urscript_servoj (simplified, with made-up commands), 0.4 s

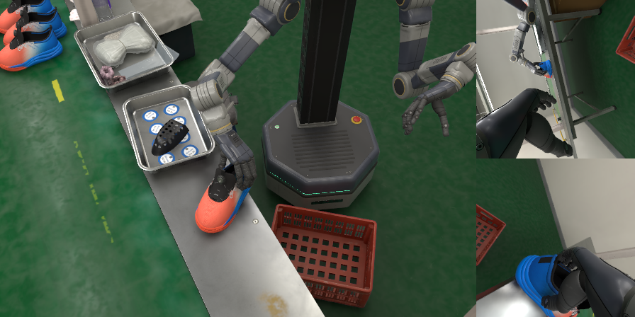R joints 54 61 -39 74 64 -86 -63, 584 -397 818, 29 -22 -93, 60 80 -1, 65, tips 16 7 125, 21 87 125, 4 88 125, -13 87 122, -28 84 109. L joints 8 28 8 113 55 -96 -108, 517 142 859, 85 -15 -50, 18 98 0, 87, tips 15 4 125, 21 -98 126, 4 -98 125, -12 -98 122, -27 -96 106. Torso joints 386. Camera 1332 -405 1862, -61 2 -79, 8 100 -4
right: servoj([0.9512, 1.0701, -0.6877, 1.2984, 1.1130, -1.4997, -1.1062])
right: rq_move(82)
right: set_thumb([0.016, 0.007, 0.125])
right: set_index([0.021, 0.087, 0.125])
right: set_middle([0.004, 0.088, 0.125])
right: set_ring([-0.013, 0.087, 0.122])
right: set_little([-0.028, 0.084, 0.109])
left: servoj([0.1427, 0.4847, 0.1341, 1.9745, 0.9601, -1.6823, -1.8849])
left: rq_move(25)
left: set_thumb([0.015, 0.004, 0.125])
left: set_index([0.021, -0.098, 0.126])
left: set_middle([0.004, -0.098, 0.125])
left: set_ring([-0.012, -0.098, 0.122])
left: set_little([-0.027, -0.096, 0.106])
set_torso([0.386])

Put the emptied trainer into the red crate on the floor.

right: servoj([0.9478, 1.0865, -0.6810, 1.3968, 1.0902, -1.5265, -1.0249])
right: rq_move(121)
right: set_thumb([0.018, 0.053, 0.113])
right: set_index([0.021, 0.061, 0.121])
right: set_middle([0.004, 0.074, 0.123])
right: set_ring([-0.012, 0.082, 0.121])
right: set_little([-0.028, 0.083, 0.109])
left: servoj([0.1431, 0.4843, 0.1344, 1.9758, 0.9606, -1.6830, -1.8847])
left: rq_move(24)
left: set_thumb([0.015, 0.005, 0.124])
left: set_index([0.021, -0.098, 0.125])
left: set_little([-0.028, -0.098, 0.106])
